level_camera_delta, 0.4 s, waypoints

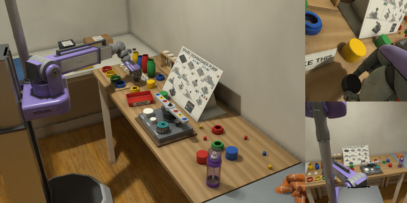R -149 969 1976, 0 100 0, 82 0 -57, 10, tips 15 26 122, 16 69 123, 7 32 74, -8 28 67, -17 31 58. Base. Camera 1856, -2 50 87, 100 5 0

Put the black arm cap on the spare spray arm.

R526409460500501500490t502521493i503478495m500500496r500500495l500501499
